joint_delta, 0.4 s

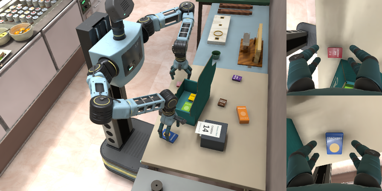R joints 111 56 -121 117 -85 73 -26, 421 -217 858, 0 0 -100, -12 -99 0, 84, tips 19 -50 131, 19 50 132, -19 50 131, -19 -50 131. L joints 97 58 -104 138 -93 86 94, 316 179 862, -2 7 -100, 97 25 0, 74, tips 19 45 131, 19 -45 131, -19 -45 131, -19 45 131. Torso joints 625. Base. Camera 800 -978 1937, -40 60 -70, 88 47 -10

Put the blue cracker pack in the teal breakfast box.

R473482471481474456503489t500507500i500495500m500495500r500505500 L463497467487440469498474t500486500i500514500m500514500r500486500 T501
